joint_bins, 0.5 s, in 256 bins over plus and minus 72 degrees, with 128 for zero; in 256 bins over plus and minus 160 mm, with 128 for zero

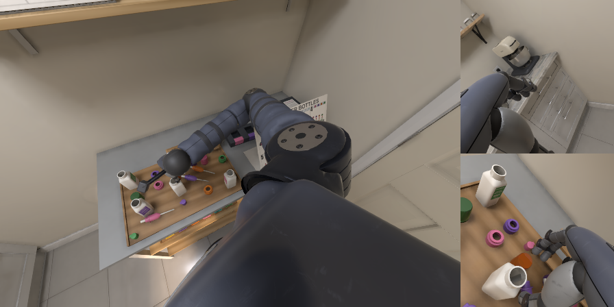R joints 59 47 -89 128 23 -87 93, 442 -150 154, 0 0 -100, 99 -15 0, 55, tips 15 14 125, 24 84 126, 6 83 125, -10 41 65, -21 39 59. L joints 46 110 -47 141 43 -56 79, 429 420 386, 32 11 -94, -88 -32 -34, 96, tips 15 12 123, 21 -106 124, 4 -106 125, -13 -107 122, -28 -104 102. Torso joints 853. Base. Head -54 55. Camera 93 -58 703, 34 -46 -82, -81 -59 0

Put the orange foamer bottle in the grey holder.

128 126 128 128 127 128 127 168 128 128 128 128 128 128 128 128 128 128 128 128 128 128 128 128 128 128 128 128 128 128 255 128 128 128 128 128 128 128 128 128 128 128 128 128 128 128 128 128 128 128 128 128
